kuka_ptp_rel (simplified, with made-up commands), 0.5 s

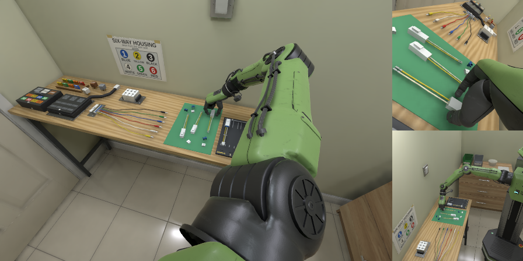R joints -53 100 59 43 82, 384 -621 821, 0 -1 -100, 93 37 0, 17, tips 15 24 125, 15 69 125, 6 43 74, -10 40 66. Torso joints 629. Head -55 48. Camera 95 -65 1383, 38 -55 -74, -82 -57 0

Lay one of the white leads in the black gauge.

GRIP(0.0)
SET_thumb({thumb_x 0.4, thumb_y 18.2, thumb_z -2.6})
SET_index({index_x 1.1, index_y -16.2, index_z -2.5})
SET_middle({middle_x 0.1, middle_y -0.8, middle_z -2.7})
SET_ring({ring_x 0.0, ring_y 0.0, ring_z -3.1})
